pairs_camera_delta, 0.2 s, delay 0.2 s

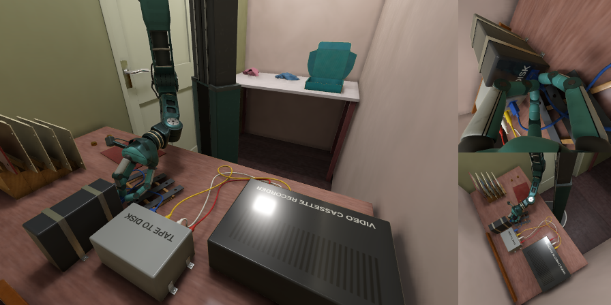R -283 112 548, -33 91 -25, 25 35 90, 5, tips 0 0 143, 14 8 150, -13 8 150. Base. Camera 438, 1 -85 -52

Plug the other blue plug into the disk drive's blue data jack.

position x=-6 y=+6 z=-12 rotation rx=-0.6 ry=+0.1 rz=+0.3 grip=-5 thumb thumb_x=+0 thumb_y=+0 thumb_z=+0 index index_x=-24 index_y=-15 index_z=-16 middle middle_x=+25 middle_y=-15 middle_z=-17 | base forward=+0 left=+0 turn_left=+0.0
